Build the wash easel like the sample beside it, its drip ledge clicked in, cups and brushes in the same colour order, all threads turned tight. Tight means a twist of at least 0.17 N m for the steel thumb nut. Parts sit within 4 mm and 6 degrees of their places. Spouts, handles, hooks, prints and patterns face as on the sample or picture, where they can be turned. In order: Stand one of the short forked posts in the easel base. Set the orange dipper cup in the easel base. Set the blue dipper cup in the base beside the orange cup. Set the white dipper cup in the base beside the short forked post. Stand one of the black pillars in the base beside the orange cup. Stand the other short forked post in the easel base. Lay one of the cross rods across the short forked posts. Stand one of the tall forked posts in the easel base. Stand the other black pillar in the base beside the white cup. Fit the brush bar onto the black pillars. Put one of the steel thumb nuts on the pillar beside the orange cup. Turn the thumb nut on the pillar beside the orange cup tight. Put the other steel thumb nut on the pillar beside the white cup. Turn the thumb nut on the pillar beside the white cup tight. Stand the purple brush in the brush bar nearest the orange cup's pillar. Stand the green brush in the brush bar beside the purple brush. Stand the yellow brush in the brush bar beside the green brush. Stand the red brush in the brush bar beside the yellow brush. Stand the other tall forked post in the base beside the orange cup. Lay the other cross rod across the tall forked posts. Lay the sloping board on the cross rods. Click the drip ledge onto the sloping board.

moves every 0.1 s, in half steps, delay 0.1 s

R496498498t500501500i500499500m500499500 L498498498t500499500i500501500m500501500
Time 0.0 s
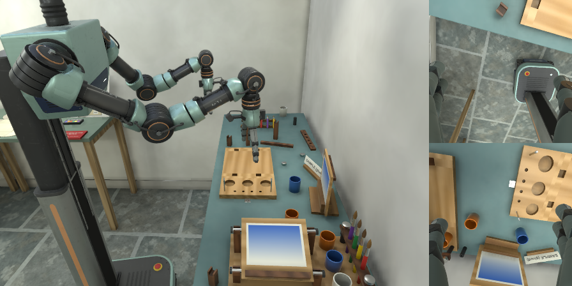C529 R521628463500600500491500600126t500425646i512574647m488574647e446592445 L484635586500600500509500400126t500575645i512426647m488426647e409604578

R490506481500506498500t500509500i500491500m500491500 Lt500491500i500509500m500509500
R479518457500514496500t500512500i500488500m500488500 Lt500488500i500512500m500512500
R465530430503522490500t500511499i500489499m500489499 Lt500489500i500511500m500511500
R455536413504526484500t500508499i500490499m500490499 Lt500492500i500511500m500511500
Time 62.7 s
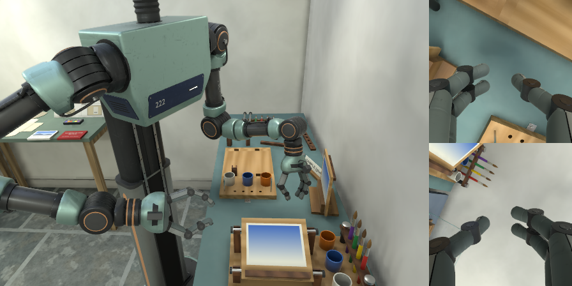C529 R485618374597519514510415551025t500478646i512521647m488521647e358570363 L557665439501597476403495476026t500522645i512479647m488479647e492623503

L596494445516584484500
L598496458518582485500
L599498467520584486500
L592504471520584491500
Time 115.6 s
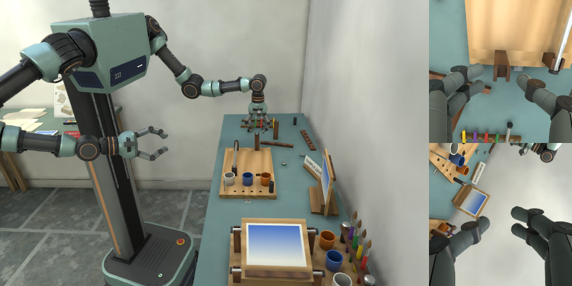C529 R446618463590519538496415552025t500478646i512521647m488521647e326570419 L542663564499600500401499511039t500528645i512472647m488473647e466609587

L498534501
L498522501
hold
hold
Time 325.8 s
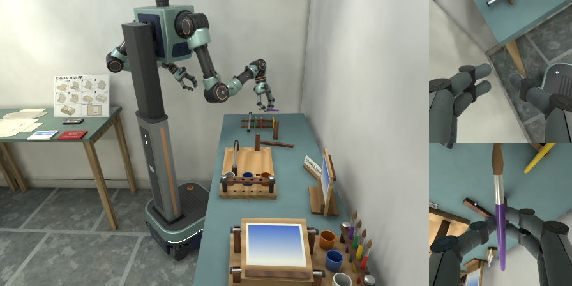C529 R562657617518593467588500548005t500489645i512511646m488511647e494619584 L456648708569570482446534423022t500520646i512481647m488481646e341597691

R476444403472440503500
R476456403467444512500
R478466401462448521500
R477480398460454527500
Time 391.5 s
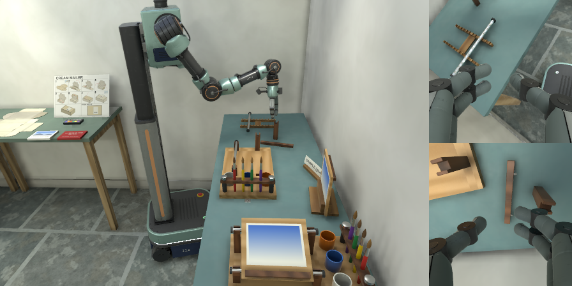C529 R566651586502599487531512594033t500474645i512524646m488524647e488611580 L486648671552570451415534460022t500520646i512481647m488481646e378596713

R526536559518514501500
R510546526510508500500
R499534504
hold
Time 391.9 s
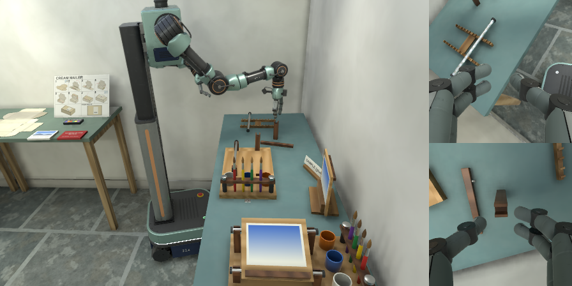C529 R572659600500600500542500591033t500474645i512524646m488524647e494606583 L486648671552570450415534460022t500520646i512481647m488481646e378596713

hold
hold
R498522498500498500500
R498544498
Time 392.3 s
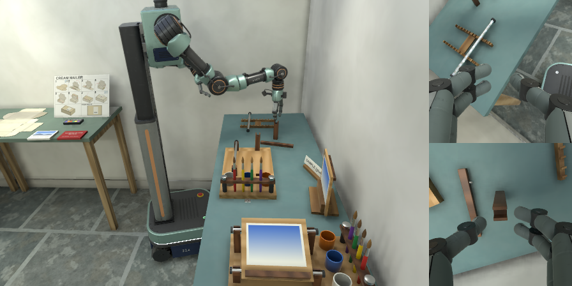C529 R572660600500600500542500591033t500474645i512524646m488524647e494606583 L486648671552570450415534460022t500520646i512481647m488481646e378596713

R496554497
R498546498
R498530498
hold
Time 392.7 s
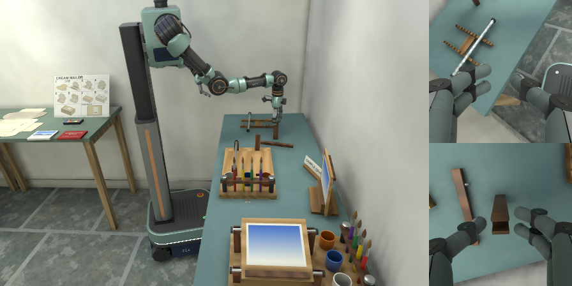C529 R572670600500600500541500591033t500474645i512524646m488524647e495606582 L486648671552570450415534460022t500520646i512481647m488481646e378596713

hold
hold
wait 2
Rt500505500i500495500m500495500
hold
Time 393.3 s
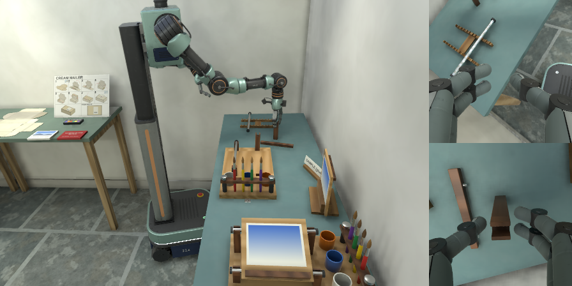C529 R572672600500600500542500591033t500474645i512524646m488524647e495606582 L486648671552570450415534460022t500520646i512481647m488481646e378596713

Rt500505500i500495500m500495500
Rt500505500i500495500m500495500
Rt500505500i500495500m500495500
Rt500505500i500495500m500495500
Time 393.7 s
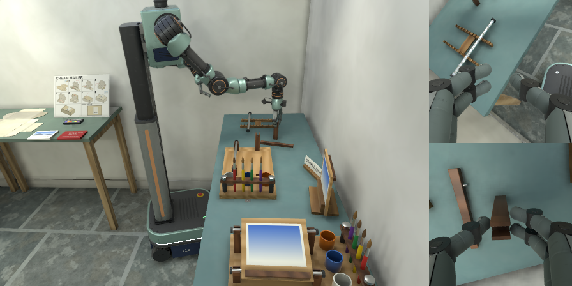C529 R572672600500600500542500591021t500480645i512519646m488519647e495606582 L486648671552570450415534460022t500520646i512481647m488481646e378596713

Rt500501500i500499500m500499500
Rt500511496i500492497m500492497
Rt500521490i500485493m500484493
Rt500527485i500479490m500479490
Rt500526486i500480491
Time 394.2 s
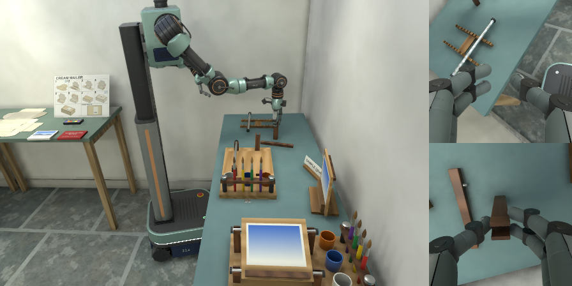C529 R572672600500600500541500591016t500483645i512516646m488516647e495606582 L486648671552570450415534460022t500520646i512481647m488481646e378596713

Ri500479491m500479491
Rt500525487
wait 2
R491478482500502500500
R482458460
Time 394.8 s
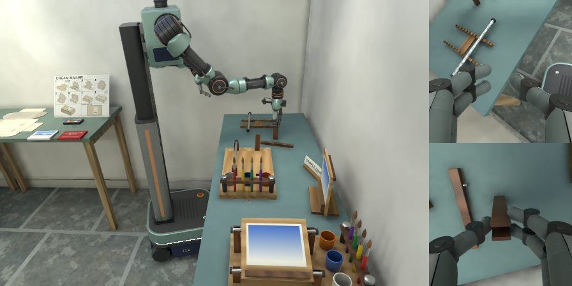C529 R572672600500600500541500591015t500484645i512516646m488516646e495606582 L486648671552570450415534460022t500520646i512481647m488481646e378596713

R471454432500504500500
R461462410
R457468397
R458472393
